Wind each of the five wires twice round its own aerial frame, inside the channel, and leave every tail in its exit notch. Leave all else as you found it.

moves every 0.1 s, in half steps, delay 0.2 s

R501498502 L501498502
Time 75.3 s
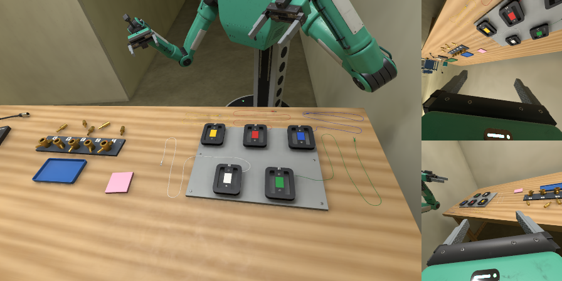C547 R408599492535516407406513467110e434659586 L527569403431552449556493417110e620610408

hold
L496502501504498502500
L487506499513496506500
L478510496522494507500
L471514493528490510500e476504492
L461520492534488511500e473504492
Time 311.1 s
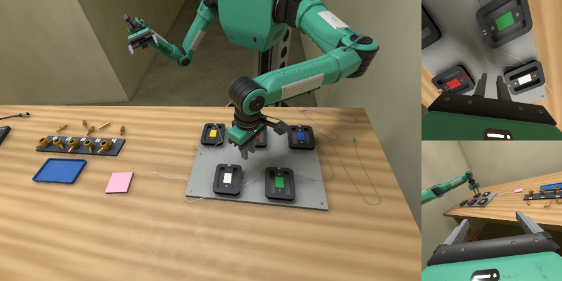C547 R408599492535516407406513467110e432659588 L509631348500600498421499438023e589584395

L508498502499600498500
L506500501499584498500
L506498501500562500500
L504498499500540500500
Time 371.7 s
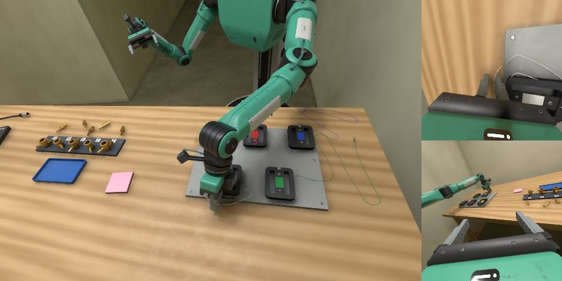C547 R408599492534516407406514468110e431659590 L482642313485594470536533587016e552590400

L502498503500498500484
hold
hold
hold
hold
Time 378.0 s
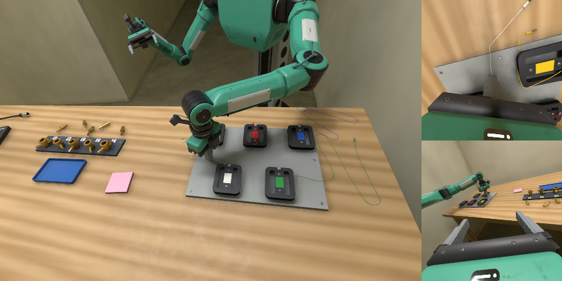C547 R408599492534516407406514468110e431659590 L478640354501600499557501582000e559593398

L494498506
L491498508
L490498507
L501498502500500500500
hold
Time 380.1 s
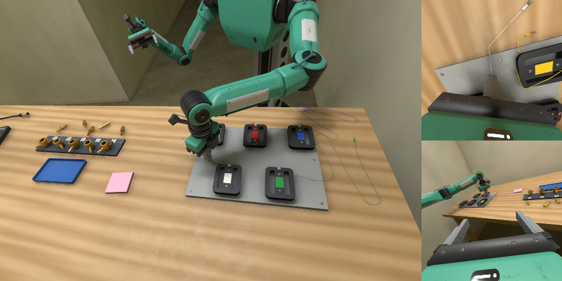C547 R408599492534516407406514468110e431659590 L477640354500600500558500582000e558593398

hold
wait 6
L488496503
L484494501502500503500
L485486503506500513500
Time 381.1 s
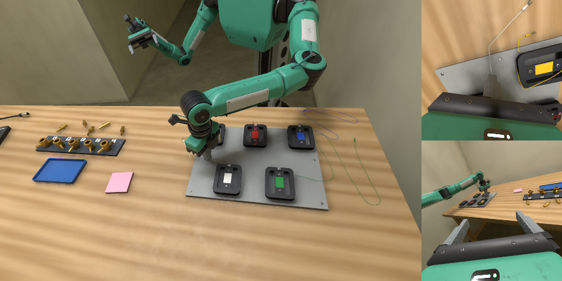C547 R408599492534516407406514468110e431659590 L476640354500600500558500582000e558593398

L486478507509502525500
R501498504 L488476511514502532500
L489474509516502535500
L489470509516502535500
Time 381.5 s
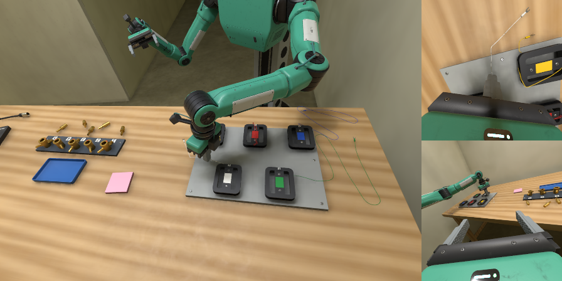C547 R408599492534516407406514468110e431659590 L476638353490599505557502582000e560593398

L491468511516502535500
L492468510514500536500
L493468507513498534500
L486474497507486524500
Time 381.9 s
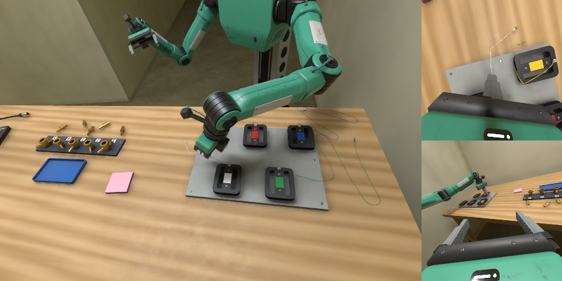C547 R408599492534516407406514468110e431659590 L476633353467593515556507582000e569596397

L479484487499474513500
L479488483496468508500
L479488480493466507500
L483488478492466506500
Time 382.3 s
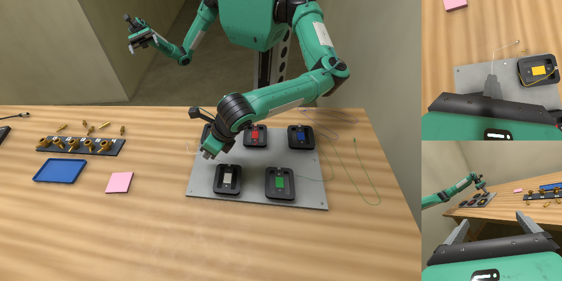C547 R408599492534516407406514468110e431659590 L476631349454588511543511589000e575599396

L486488478493466504500
R498500504 L489488476493464504500
L491486472491464504500
L496486472491466504500
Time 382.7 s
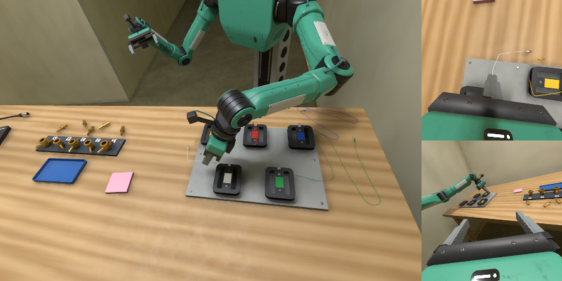C547 R408599492534516407406514468110e431659590 L476631343453588494518516597000e577599396

L497486471492466503500
L500486471491466501500
L502486470490466499500
L509490467487474492500
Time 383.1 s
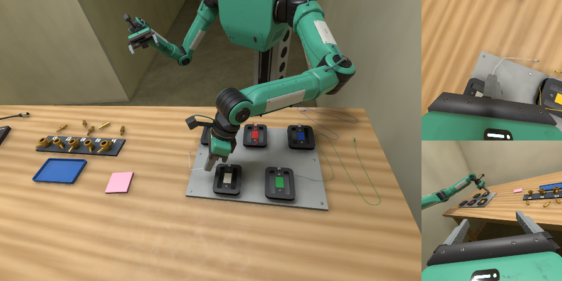C547 R408599492534516407406514468110e431659590 L478631337459589478492521598000e578598396

L513494465488482482500
L522498464491486475500
R499500503 L527500465495486474500
L525502469504484481500
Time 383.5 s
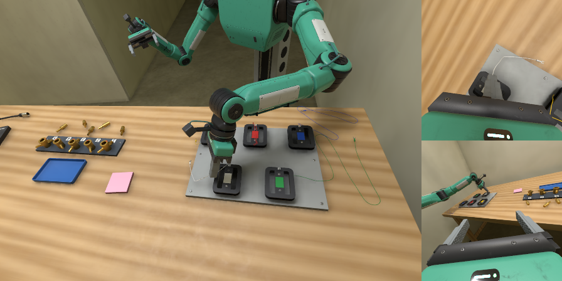C547 R408599492534516407406514468110e431659590 L482632331475591467479528594000e575596396

L520504472510482486500
R500498500 L524504474509484489500
L530502480508486490500
L529498486502490492500
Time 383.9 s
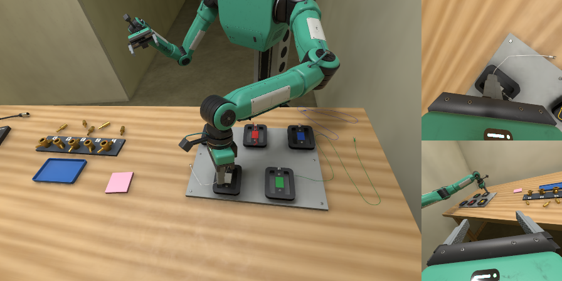C547 R408599493534515407406514468110e431659590 L487634327493596472472525593000e566593396

L524496486497496492500
hold
L509494489
hold
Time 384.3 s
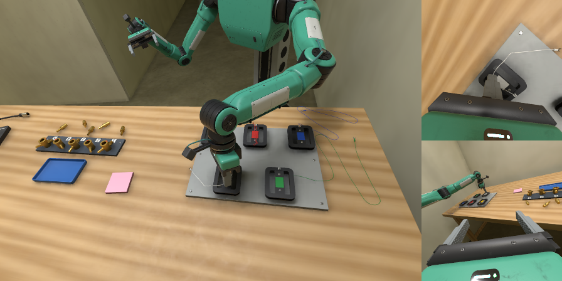C547 R408599493534515407406514468110e431659590 L492635326501597476469523592000e564591397

hold
hold
L507496488
hold
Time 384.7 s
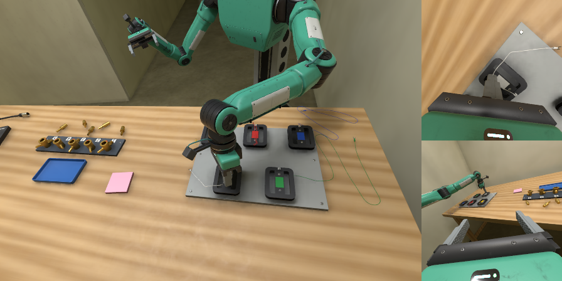C547 R408599493534515407406514468110e431659590 L492635326501597476469523592000e564591397

L507496486
L507496481
hold
R503500498
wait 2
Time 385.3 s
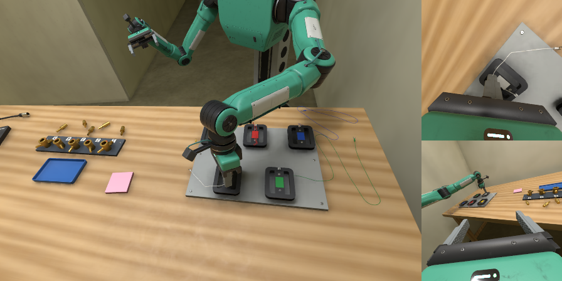C547 R408599493534515407406514468110e431659590 L492635326501597476469523592000e563591397

hold
R502498499
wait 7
L501494483
L493494483
R502498499 L489494483
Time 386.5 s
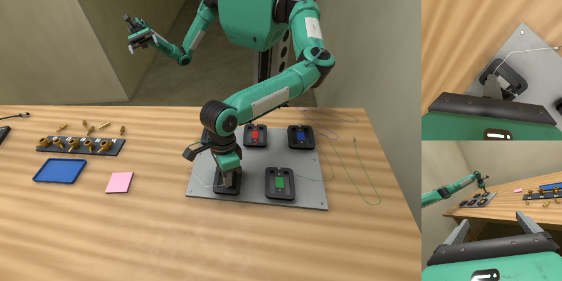C547 R408599493534515407406514468110e431659590 L492635326501597477469522592000e563591397

L489494483
L488494482
L488494482
L492494481
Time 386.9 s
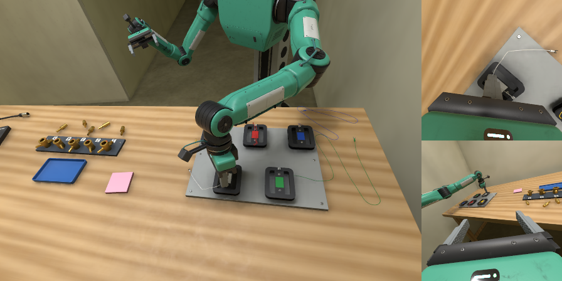C547 R408599493534515407406514468110e431659590 L489635326501597477469522592000e559591398

hold
L499492481
hold
L499494481
